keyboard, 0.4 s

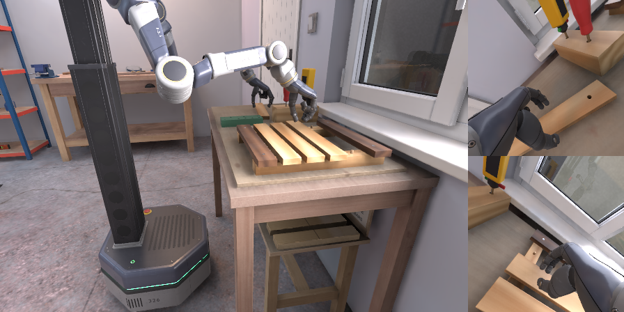R 223 209 830, 1 100 4, 98 -2 18, 15, tips 15 32 125, 23 62 126, 6 62 125, -10 40 66, -21 39 60. L 138 250 1275, 0 100 0, -100 0 0, 61, tips 15 -9 125, 23 -84 126, 6 -84 125, -10 -40 66, -21 -39 59. Base. Camera 1065, -1 39 92, 100 2 0

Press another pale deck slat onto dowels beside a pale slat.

R> a4 f21 w25 x1
